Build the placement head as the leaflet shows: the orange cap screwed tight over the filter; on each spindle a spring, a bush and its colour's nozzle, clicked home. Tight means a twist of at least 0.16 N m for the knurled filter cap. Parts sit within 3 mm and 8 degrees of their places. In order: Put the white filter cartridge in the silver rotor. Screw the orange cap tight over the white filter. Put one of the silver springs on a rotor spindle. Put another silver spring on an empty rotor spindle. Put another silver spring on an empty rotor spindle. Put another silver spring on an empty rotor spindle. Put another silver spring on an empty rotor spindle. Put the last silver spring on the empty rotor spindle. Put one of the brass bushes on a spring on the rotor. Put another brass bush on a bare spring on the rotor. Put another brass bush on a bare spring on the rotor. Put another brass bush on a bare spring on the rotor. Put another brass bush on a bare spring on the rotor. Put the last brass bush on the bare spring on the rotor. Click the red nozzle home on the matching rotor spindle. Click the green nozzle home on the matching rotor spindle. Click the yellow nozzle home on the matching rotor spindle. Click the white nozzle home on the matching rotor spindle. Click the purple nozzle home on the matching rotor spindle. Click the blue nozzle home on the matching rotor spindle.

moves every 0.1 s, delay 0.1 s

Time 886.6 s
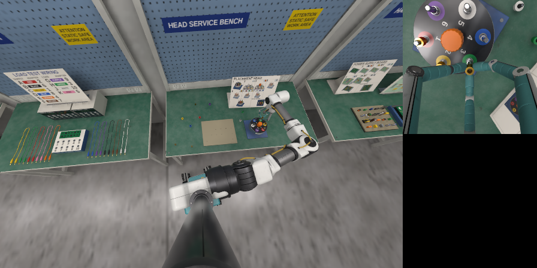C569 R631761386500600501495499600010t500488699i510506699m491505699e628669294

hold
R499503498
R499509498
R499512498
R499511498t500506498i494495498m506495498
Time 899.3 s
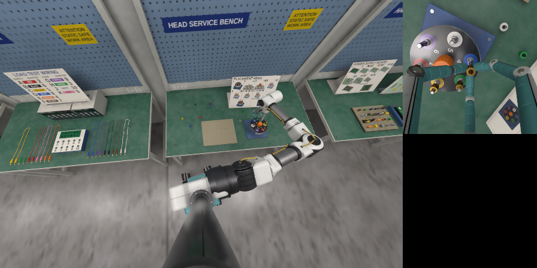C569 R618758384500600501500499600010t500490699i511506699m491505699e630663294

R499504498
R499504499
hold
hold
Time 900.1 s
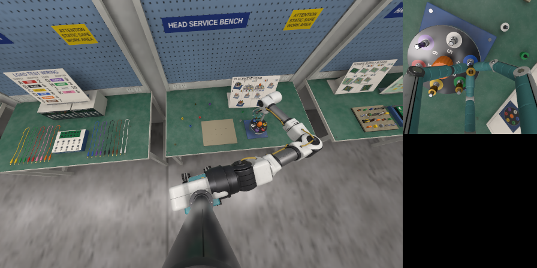C569 R618760384500600501500499600010t500490699i511506699m491506699e629664294

R499504498
R499509498
R499512498
R499511498t500504499i492495497m507498498
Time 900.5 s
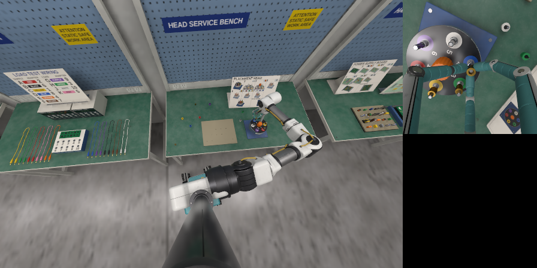C569 R618762384500600501500499600010t500490699i511507699m491506699e629665294

Rt500501500i497498499m502499499
Rt500499500i501500500m499500500
Rt500499500i501500500m499500500
R499499499t500498500i502501500m499501500
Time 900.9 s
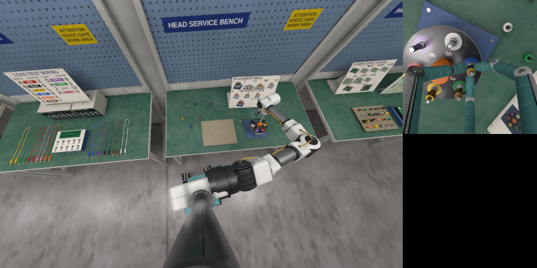C569 R618765384500600501500499600013t500489699i512508699m490506699e629666294

Rt500497500i502501500m498501500
Rt500496500i503501500m497502500
Rt500496500i502501500m497502500
Ri501500500m497501500
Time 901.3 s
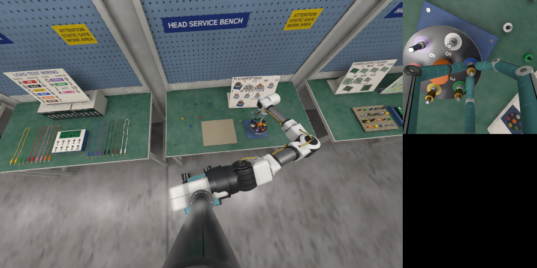C569 R618765384500600501500499600019t500485699i515509699m487508699e629666295

Rt500498500
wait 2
R499492498
R499484498
R499474499
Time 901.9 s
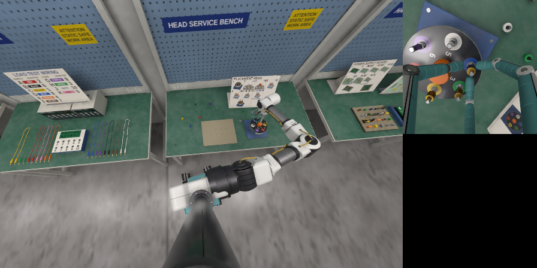C569 R618764384500600501500499600023t500482699i515509699m485509699e629666294

R499468499
R500464499
R499465498
R499474498
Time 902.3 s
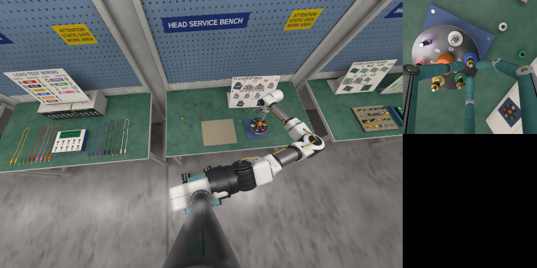C569 R618755384500600502500498600023t500482699i515509699m485509699e630662293

hold
hold
hold
hold
R499498498 B503502505
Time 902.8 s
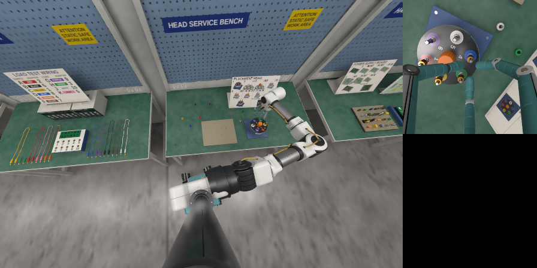C569 R618750384500600501500499600023t500482699i515509699m485509699e630659293

B514505519
B527508536
B536511549
B538512552
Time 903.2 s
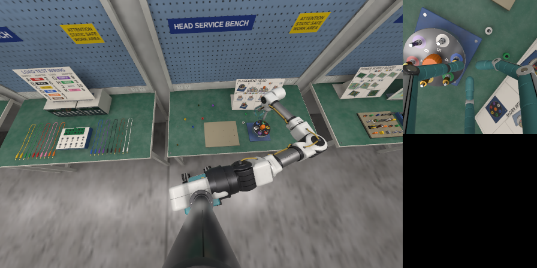C569 R616750385499600502500498600023t500482699i515509699m485509699e626659298

B532510543
B520505526
hold
hold
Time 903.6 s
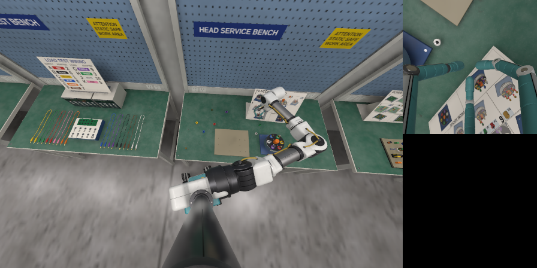C570 R618750383500600501500499600023t500482699i515509699m485509699e632659291

hold
hold
hold
R497497499500500500500
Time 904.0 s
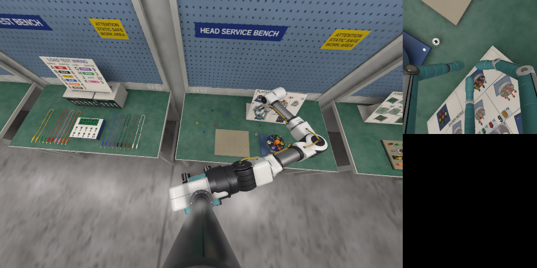C569 R618750384499600501500499600023t500482699i515509699m485509699e630659293

hold
hold
hold
hold
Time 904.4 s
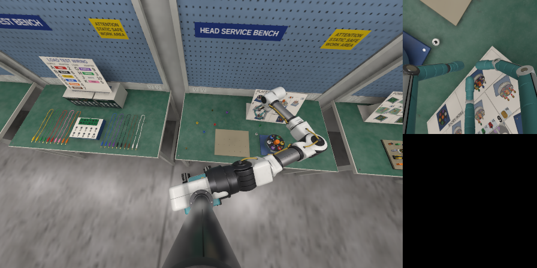C569 R617750384499600501500499600023t500482699i515509699m485509699e630660293

R498499499t500498500i501501500m499501500
R489501502t500497500i502501500m498502500
R479505507
R465509513
R454513519m499500500
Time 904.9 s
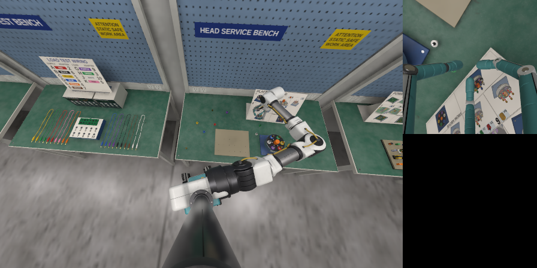C569 R615751385499600501500499600027t500480699i517510699m483510699e630662294

R446515522
R441517524
R439518525
R438518525
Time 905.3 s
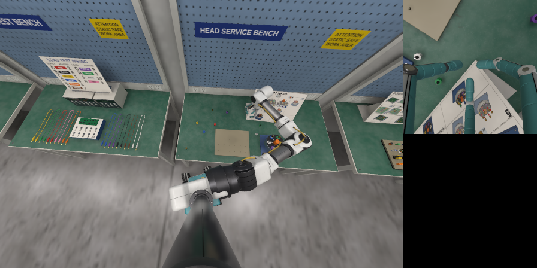C569 R600755392499600501500499600028t500479699i517510699m482510699e624675302

R438518525
R437518525
R437518525500499499500
R437518525
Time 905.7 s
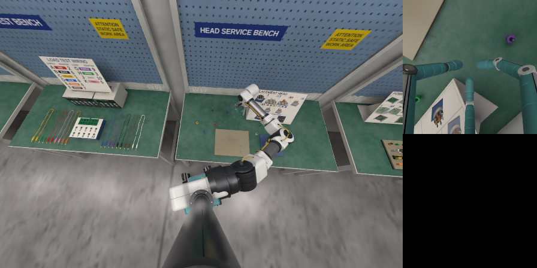C569 R580762400499600501500499600028t500479699i517510699m482510699e612687313

R438518525
R438518525
R438518525
R438518525
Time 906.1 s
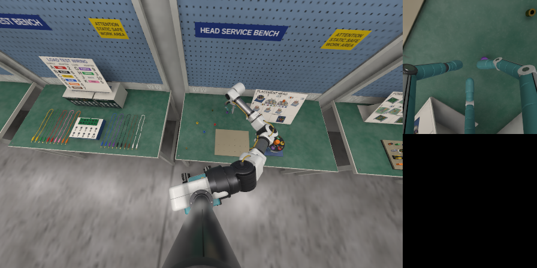C569 R561768409500600500499500600028t500479699i517510699m482510699e596696323

R438518525e444508529
R439520524
R443523523
R448528520
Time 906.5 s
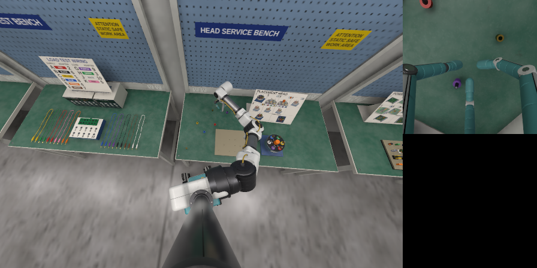C569 R542775417500600500499500600028t500479699i517510699m482510699e579699333

R461531515
R474533509
R487529504
R494523501
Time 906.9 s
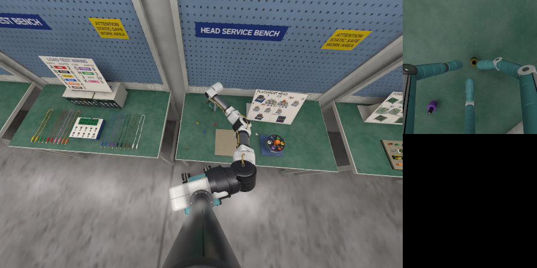C569 R527786424500600500499500600028t500479699i517510699m482510699e560702338

R498514499
R499506498500500500500
hold
hold
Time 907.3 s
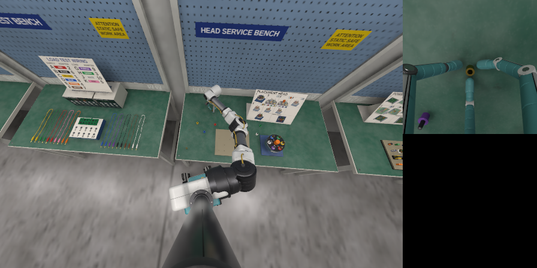C569 R527791424500600500499500600028t500479699i517510699m482510699e558703338

hold
hold
hold
R500498499
hold
hold
R499498499
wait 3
Rt500504500i497499500m503498500
R500499499t500503499i495497498m505497498
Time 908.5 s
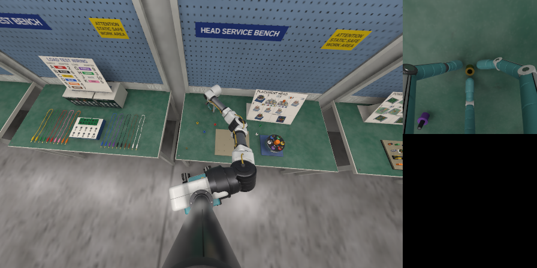C569 R527791424500600500499500600028t500480699i517510699m482510699e557702338

Rt500500501i499499500m501499500
Rt500503501i497498501m503498501
Rt500503501m502499501
Rt500505500i496498500m504498500
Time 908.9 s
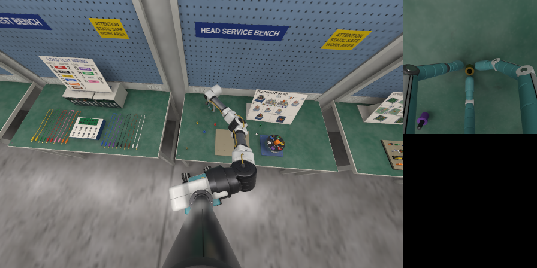C569 R527792424500600500499500600022t500482700i514508699m485508699e557702338

Rt500506500i495497500m505497500
Ri495497500
Rt500501500i499500500m504498500
Rt500505498i495497498m505497498
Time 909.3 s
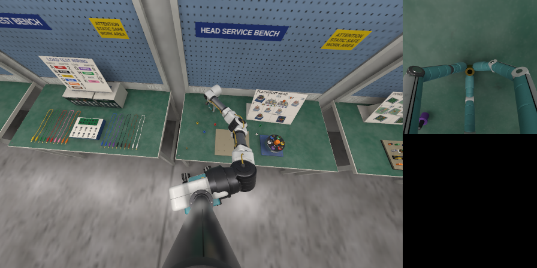C569 R527791424500600500499500600012t500488700i510506700m489506700e557702338

Rt500509496i489494495m510494495
Ri488493495m511494495
hold
Rm510495496
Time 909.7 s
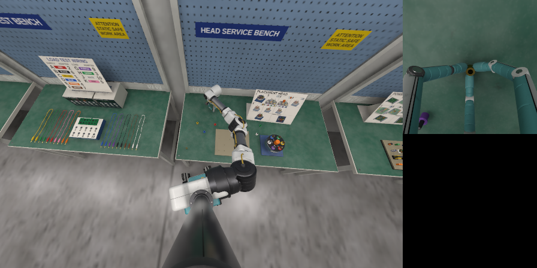C569 R527792424500600500499500600010t500489699i510506700m490505699e557702338

Ri489493495
hold
hold
R500488497
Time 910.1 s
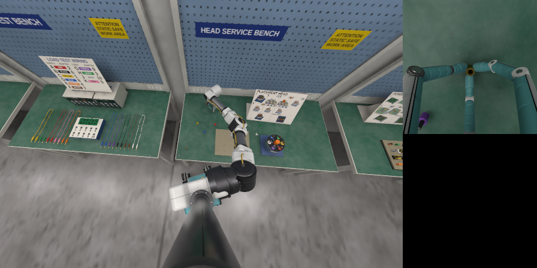C569 R527792424500600500499500600010t500489699i510506700m490505699e557702338

R503477495
R514467487
R527463477t500507498i489492496m511496496
R541466466e565498478
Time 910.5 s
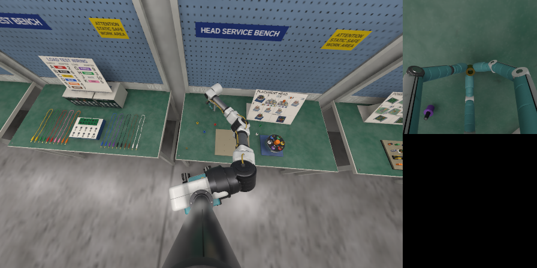C569 R529785423500600500499500600010t500489699i510506700m490505699e562702337

R550471459e571496472
R555477455
R556480454
R556481453
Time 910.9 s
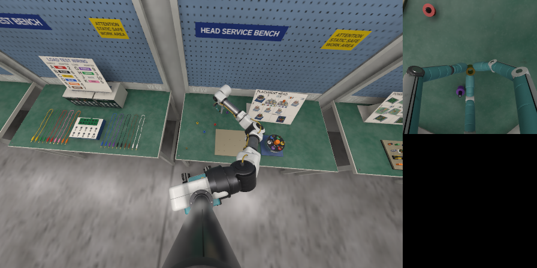C569 R544776410500600501499499600010t500489699i511506700m491506699e584701329

R557482453
R557482453
R557482453
R556482453500501500500
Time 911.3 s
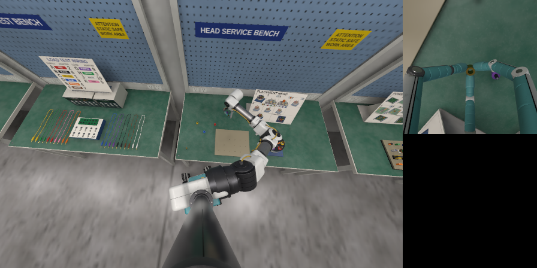C569 R565770394500600501499499600010t500489699i511506700m491506699e609694312

R556482453
R556482453
R557482454
R556482454
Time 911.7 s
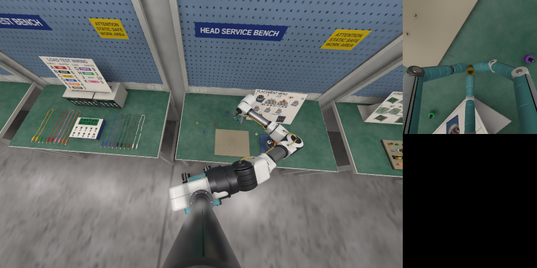C569 R583765379500600502500498600010t500489699i511506700m491506699e625677298

R556482454i488493495
R556482453
R556482453e508404472
R557481453
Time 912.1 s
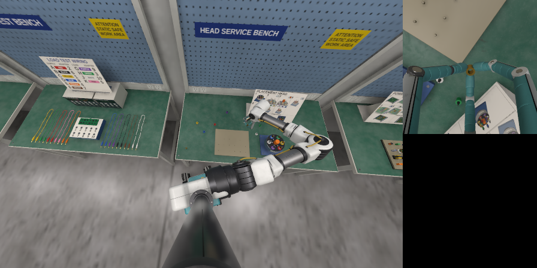C569 R599761367500600501500499600010t500489699i511506700m491506699e632654290

R557481454500501501500
R558481453
R557482453
R557485453
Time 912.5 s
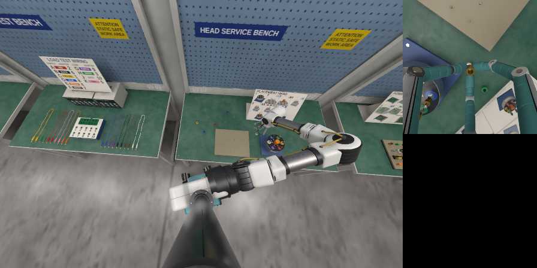C569 R617755352500600502500498600010t500489699i511506700m491506699e631627281

R555488454
R550496459
R543504465
R529512476
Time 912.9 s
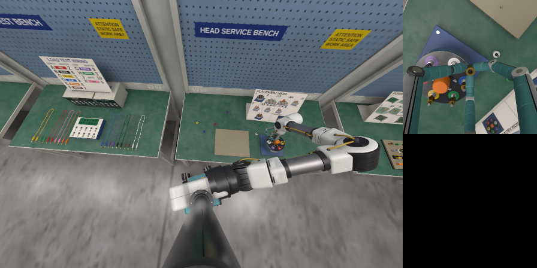C569 R635752339499600502501498600010t500489699i511506700m491506699e628613273

R516517485
R506514493499500499500t501506498i487493494m510496496
hold
hold
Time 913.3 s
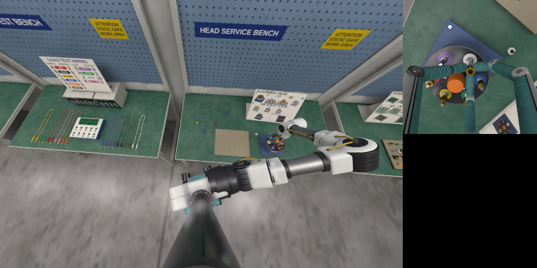C569 R641758334499600501501499600010t500489699i510506699m491506699e628615272

hold
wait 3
R498499500
hold
hold
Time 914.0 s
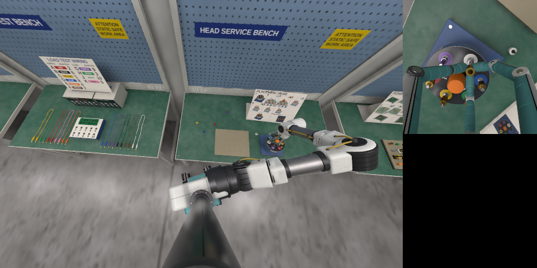C569 R641758334500600501501499600010t500489699i510506699m491506699e628615273

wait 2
R499499500
R499501500
R500502500
R500504499
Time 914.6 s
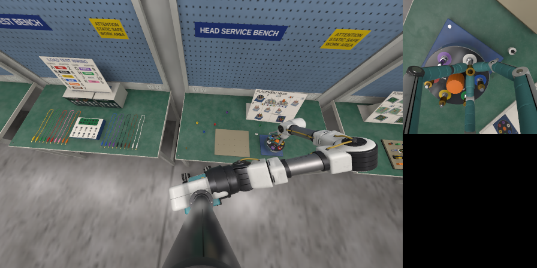C569 R641758334500600501501499600010t500489699i510506699m491506699e628615273

R499504499
R499504499501500500500
hold
R499501499
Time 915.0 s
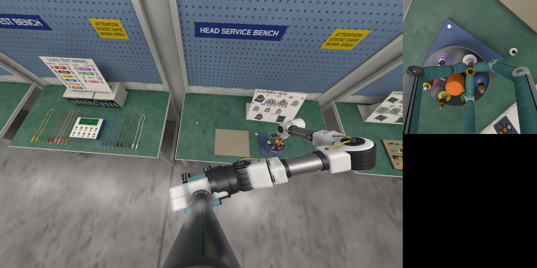C569 R641760334500600501501499600010t500489699i510506699m491506699e629616273

hold
hold
hold
R499504499
R499509499
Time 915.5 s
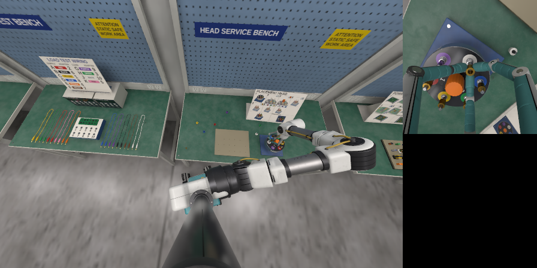C569 R641760334500600501501499600010t500489699i510506699m491506699e629616274

R499513499
R499512499t500505498i490495496m507497497
Rt500502500i497498499m502499499
Rt500499500i501500500m500501500
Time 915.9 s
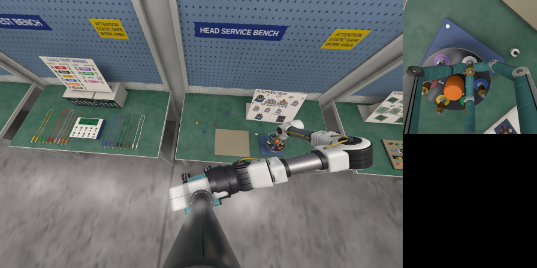C569 R641764334500600501501499600010t500488699i510506699m491505699e630619275

Rt500499500i501501500m499501500
Rt500498500i501501500m499501500
Rt500498500i502501500m498501500
Rt500497500i503502500m497502500
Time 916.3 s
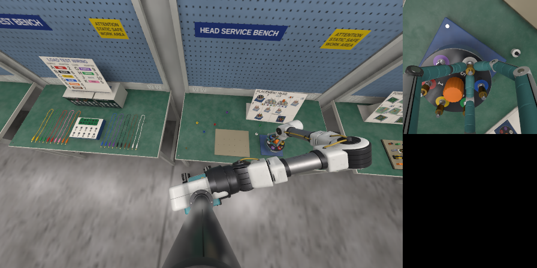C569 R641765334500600501501499600014t500486699i512507700m489506699e630619275

Rm497502500
Rt500498500
Rm498501500
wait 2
R499489499
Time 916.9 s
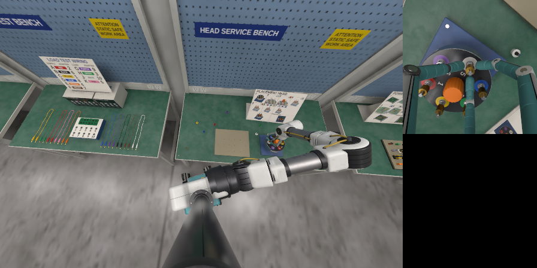C569 R641765334500600501501499600022t500483699i515509700m485509699e630619275

R496478500t500497500i503501500m498501500
R484469502m497501500
R469468504t500497500i502501500
R451478507500499500500
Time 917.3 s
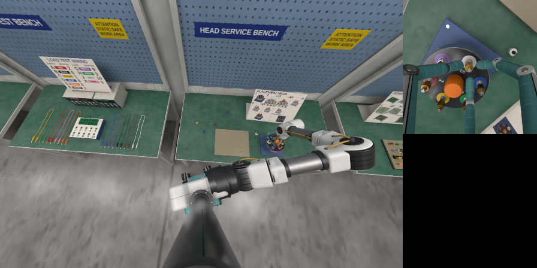C569 R640760334500600502501498600026t500481699i517510700m483510699e628616274

R439489509500498500500
R432500510
R430505510500497500500
R429508510500497501500
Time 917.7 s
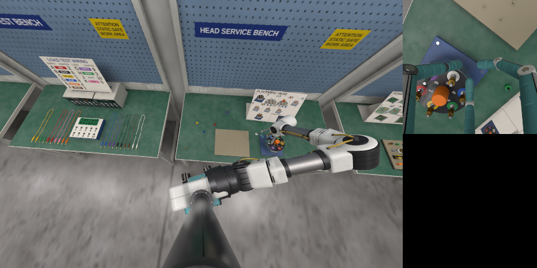C569 R623755337500600501499499600028t500479699i518510700m482510699e627613274

R428510509500497501500
R428510509500497501500
R428510507500497500500
R428510506500497500500
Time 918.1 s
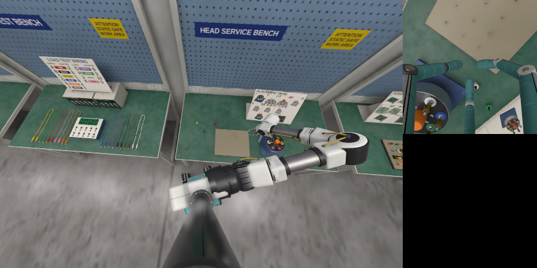C569 R601758341500600501496499600028t500479699i518510700m482510699e630621280

R428510505500496500500
R428510504
R429509503501496500500
R428509501501496500500
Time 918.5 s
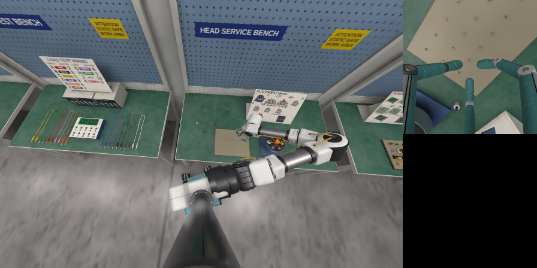C569 R578762343500600500492500600028t500479699i518510700m482510699e633641287

R429509499501496500500
R428510498500496500500e476593521
R428510496500497500500
R428510495500496500500
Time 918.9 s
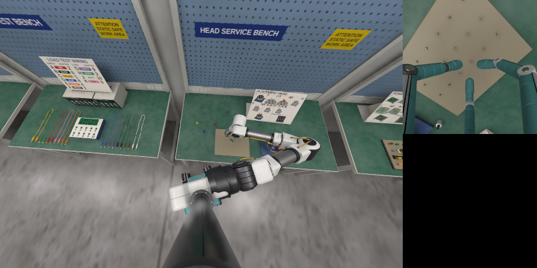C569 R555765343500600501488499599028t500479699i518510700m482510699e629672293

R428509493500496500500
R428509491500496500500
R428509490501496500500
R428510489501497500500
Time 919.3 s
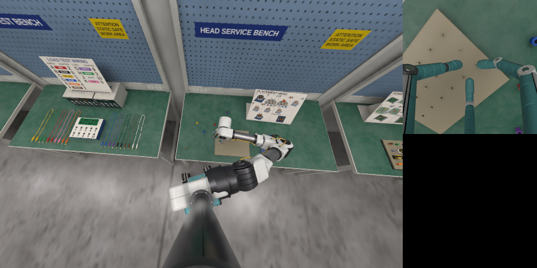C569 R530769341500600500483500599028t500479699i518510700m482510699e610703303

R429510487501497500500
R430510486500497500500
R430509485500497500500e443527523
R430509484500496500500e445516528
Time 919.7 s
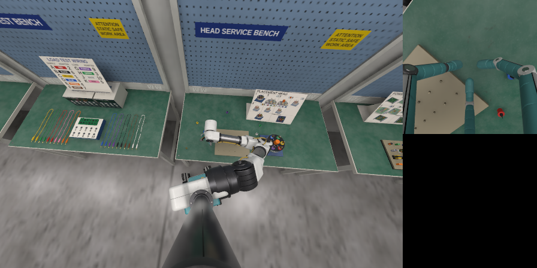C569 R508773338500600501480499598028t500479699i518510700m482510699e590718310

R430509483e447505533
R431511483500497500500e445506527
R432512482500497501500e443510518
R434516482e443515508
